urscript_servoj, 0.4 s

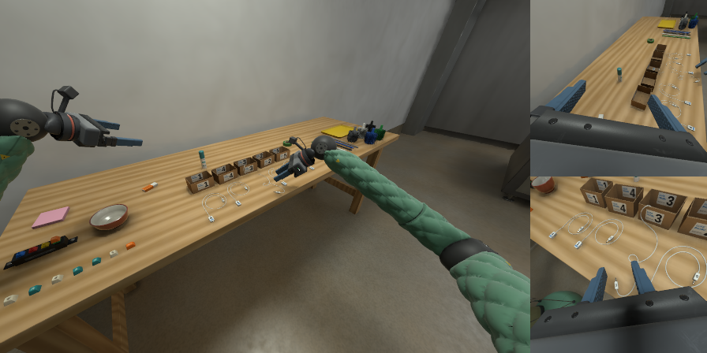R joints 60 32 -53 105 -91 69 -26, 770 40 80, 6 76 -65, 100 -6 2, 44. L joints 5 65 31 129 -105 69 -5, 634 524 279, 87 -26 -42, -39 -88 -27, 110. Torso joints 530. Camera 149 15 470, 84 11 -54, 13 -99 0
servoj([1.0523, 0.5547, -0.9169, 1.8373, -1.5871, 1.2091, -0.4550]) # right
rq_move(153) # right
servoj([0.0791, 1.1306, 0.5480, 2.2484, -1.8394, 1.2100, -0.0830]) # left
rq_move(0) # left
set_torso([0.530])

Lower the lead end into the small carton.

servoj([0.9934, 0.6161, -0.8923, 1.9246, -1.6322, 1.1358, -0.3603]) # right
servoj([0.0792, 1.1313, 0.5459, 2.2472, -1.8402, 1.2091, -0.0831]) # left
